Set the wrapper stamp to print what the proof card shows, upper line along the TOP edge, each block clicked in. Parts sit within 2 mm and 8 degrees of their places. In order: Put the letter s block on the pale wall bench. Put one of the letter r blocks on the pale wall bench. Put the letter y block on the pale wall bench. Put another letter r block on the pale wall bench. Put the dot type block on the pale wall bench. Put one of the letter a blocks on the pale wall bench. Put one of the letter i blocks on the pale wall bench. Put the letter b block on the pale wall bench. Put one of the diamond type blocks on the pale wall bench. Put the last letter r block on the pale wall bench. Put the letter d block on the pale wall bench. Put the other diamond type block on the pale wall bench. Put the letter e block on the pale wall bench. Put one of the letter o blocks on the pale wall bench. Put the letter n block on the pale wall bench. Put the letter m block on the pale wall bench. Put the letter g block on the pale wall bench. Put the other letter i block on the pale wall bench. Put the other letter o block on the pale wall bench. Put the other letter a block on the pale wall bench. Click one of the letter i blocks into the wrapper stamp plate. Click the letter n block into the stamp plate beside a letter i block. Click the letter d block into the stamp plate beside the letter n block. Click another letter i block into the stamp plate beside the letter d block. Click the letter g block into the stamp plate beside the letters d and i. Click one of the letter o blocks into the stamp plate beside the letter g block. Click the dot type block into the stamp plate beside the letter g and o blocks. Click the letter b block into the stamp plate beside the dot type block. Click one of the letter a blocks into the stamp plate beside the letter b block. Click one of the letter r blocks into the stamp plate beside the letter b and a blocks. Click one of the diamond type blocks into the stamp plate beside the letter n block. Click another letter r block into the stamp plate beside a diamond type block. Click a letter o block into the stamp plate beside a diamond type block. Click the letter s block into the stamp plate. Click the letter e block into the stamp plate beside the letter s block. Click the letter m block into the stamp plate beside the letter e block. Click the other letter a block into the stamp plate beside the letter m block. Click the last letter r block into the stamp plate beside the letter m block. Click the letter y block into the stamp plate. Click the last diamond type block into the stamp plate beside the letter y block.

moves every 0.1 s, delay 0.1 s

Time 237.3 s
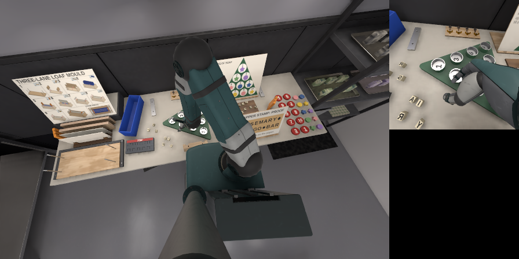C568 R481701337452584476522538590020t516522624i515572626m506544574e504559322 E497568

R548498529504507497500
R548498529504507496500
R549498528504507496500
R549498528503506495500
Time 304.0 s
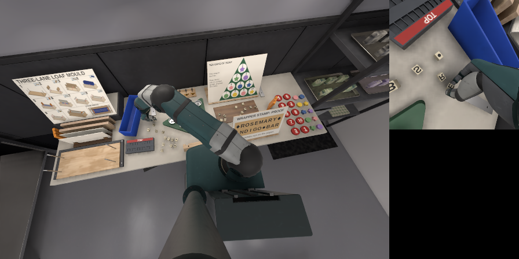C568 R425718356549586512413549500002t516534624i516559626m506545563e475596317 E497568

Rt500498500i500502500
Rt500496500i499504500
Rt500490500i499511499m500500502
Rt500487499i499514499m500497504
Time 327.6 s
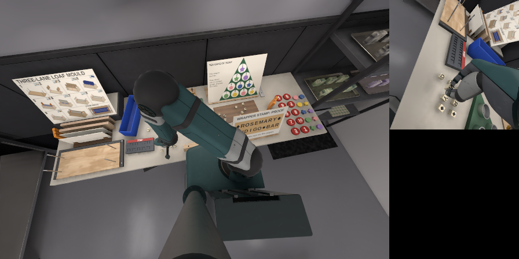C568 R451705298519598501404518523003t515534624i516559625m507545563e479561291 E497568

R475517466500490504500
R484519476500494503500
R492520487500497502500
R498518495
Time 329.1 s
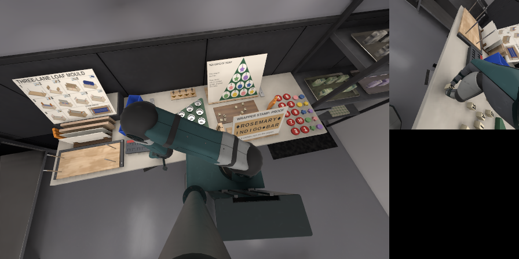C568 R444718287514599503402514513003t516534624i516558625m507545563e468574285 E497568

hold
hold
R500500500
hold
hold
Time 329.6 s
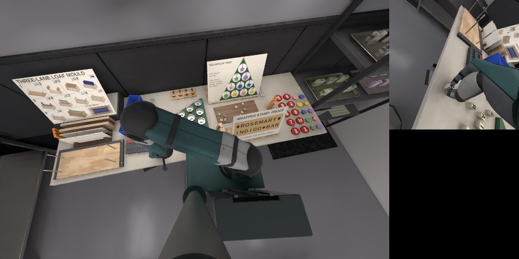C568 R444718287514599503402514513003t516534624i516558625m507545563e468574285 E497568

hold
Rt501507498i501493498
Rt500502500i500498500
Rt500499500i500501500
Rt500496500i500503500
Rt500495500i499506500m500500501
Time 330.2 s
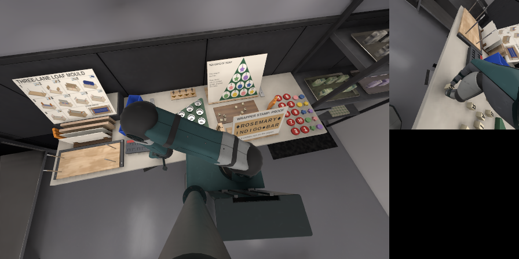C568 R444718287514599503402514513005t516532624i516560626m507545563e468574285 E497568

Rt500488500i499513500m500498504
Rt500492500i500510500m500499507
Rm499500505
Ri500501500m499500506
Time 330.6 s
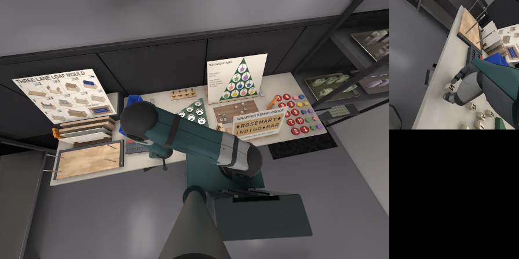C568 R444718287514599503402514513020t515523624i515571626m507543569e468574285 E497568

Rm499500505
R500498500m500500502
R500489500m500500502
R502479502500501500500
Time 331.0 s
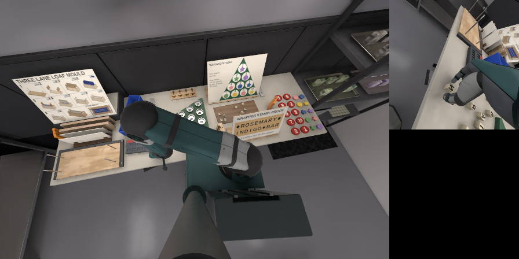C568 R444715287514599503402514513020t515522624i515571626m506543573e470572285 E497568

R509473510499505498500m500500502
R517472520498509496500
R526479530497513494500
R533488537497515493500
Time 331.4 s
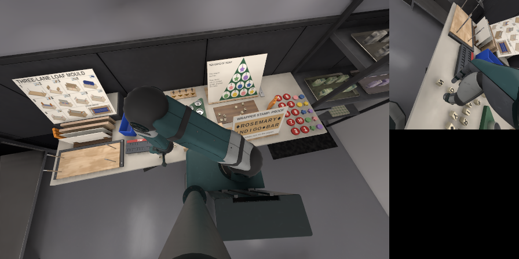C568 R452705297521598497406520528020t515522624i515571626m506543574e478561290 E497568

R538493539497515494500
R540496539498515495500
R543498538499515496500
R544498538499514496500
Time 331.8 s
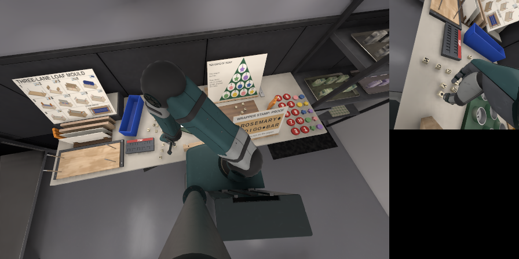C568 R467703310525596490415527545020t515522624i515571626m506543574e487557302 E497568

R545499537500514496500
R546499536500513497500
R547499535501513498500
R548499534502512498500
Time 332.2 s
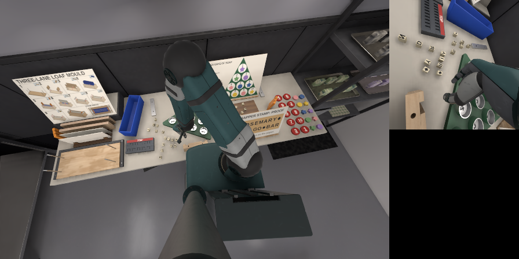C568 R486703325526595484427530561020t515522624i515571626m506543574e499556315 E497568

R549499533502511498500
R549499532503511498500
R550498531504510498500
R551498530504509498500
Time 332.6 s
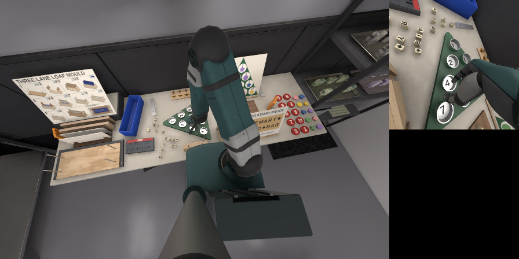C568 R507702339526595484440529575020t515522624i515571626m506543574e514555325 E497568

R551498529504508497500
R551499529505507497500
R551499527505506496500
R552499526505505495500
